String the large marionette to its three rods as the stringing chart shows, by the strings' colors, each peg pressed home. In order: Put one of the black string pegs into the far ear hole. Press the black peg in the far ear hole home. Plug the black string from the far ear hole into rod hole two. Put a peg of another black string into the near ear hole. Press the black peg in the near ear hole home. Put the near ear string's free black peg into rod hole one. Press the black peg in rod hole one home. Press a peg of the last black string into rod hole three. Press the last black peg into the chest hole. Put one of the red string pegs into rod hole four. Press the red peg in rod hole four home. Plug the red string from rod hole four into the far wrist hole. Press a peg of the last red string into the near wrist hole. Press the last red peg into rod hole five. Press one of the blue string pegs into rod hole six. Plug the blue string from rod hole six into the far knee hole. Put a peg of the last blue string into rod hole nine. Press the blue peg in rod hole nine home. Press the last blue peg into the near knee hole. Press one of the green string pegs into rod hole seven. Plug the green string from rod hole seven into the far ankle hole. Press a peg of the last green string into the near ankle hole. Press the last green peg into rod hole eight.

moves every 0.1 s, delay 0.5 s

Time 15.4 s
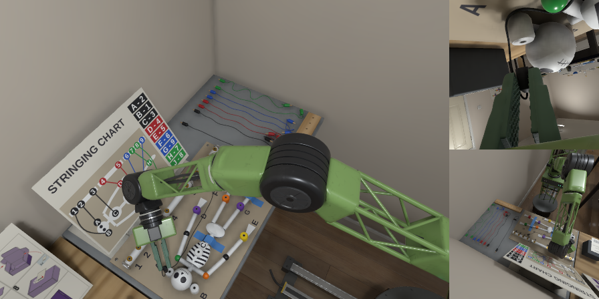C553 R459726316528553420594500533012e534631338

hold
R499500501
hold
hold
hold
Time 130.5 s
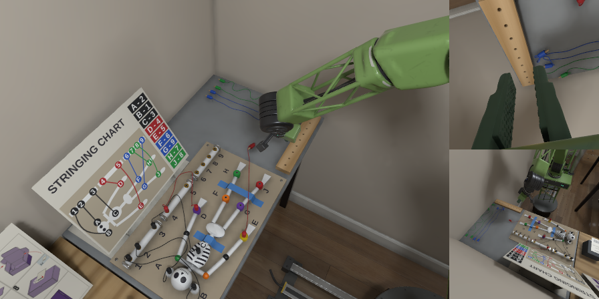C553 R551703424520590539410501544021e602562352

R500500500
hold
hold
hold
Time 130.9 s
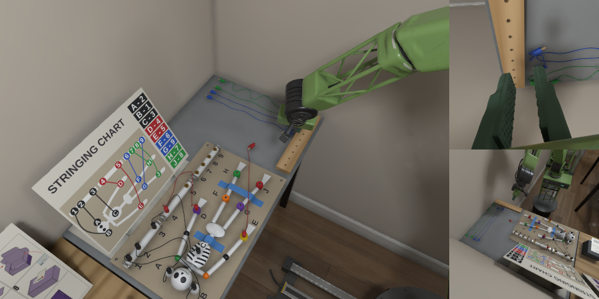C553 R558706431512592537404500529021e608561358

hold
hold
hold
hold
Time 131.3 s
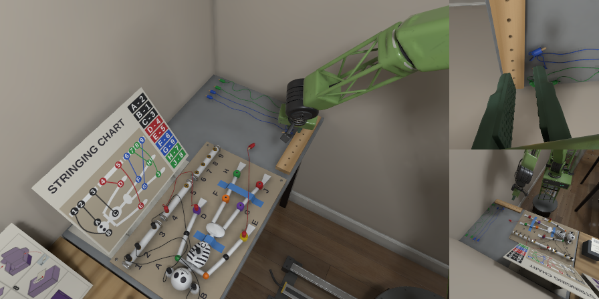C553 R558706432511592537404500529021e608561358

R499500499
R498500498 B500500498
R496500496500499500500 B500500496
R494500494 B500500493
